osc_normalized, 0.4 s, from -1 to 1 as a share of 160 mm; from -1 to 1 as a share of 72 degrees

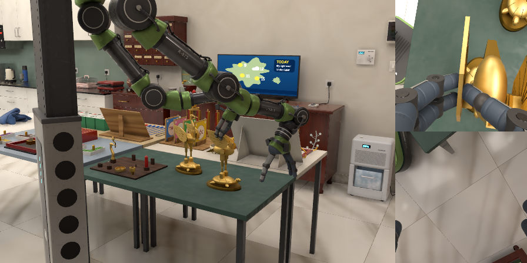R 630 -260 903, 0 0 -100, 100 0 0, 126, tips 0 -75 146, 12 74 147, -12 74 147. L 615 136 978, -28 31 -91, 85 51 -9, 0, tips 0 8 145, 12 -8 146, -12 -7 146. Base. Camera -312 -1371 1377, 46 86 -21, 88 -47 1

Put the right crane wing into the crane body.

[0.000, 0.000, 0.000, 0.000, 0.000, 0.000, -1.00, 0.000, 0.000, 0.000, 0.000, 0.000, 0.000, 0.000, 0.000, 0.000, 0.001, 0.004, -0.018, -0.004, 0.004, -0.003, 1.00, 0.000, 0.000, 0.000, 0.000, 0.000, 0.000, 0.000, 0.000, 0.000, 0.000, 0.000, 0.000]
